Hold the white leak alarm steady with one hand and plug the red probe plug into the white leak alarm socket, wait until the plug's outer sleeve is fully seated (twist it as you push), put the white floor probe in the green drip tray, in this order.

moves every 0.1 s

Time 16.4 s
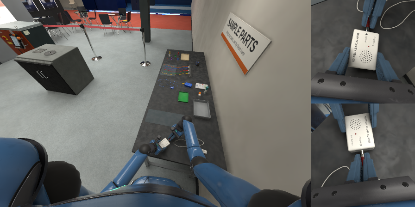C549 R529708337451582471438490578009e557644276 L514709326551576540562500421059e440650237

R496499496510500510500 L502502501
R495499496501500503500 L503502502
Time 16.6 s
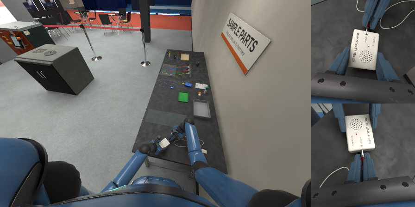C549 R528708337445581479439479577009e558646271 L514709326551576540562500421059e440650237

R494499496492500495500
R493499496487499492500 L504503503
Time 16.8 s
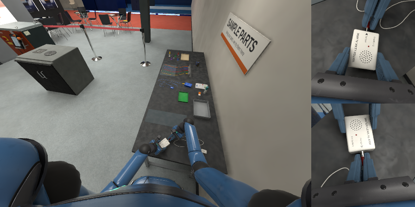C549 R528708337449582476439485578009e557645273 L514709326550576540562500422059e440650237

R492500495485499493500 L505503504
R492500495485500493500
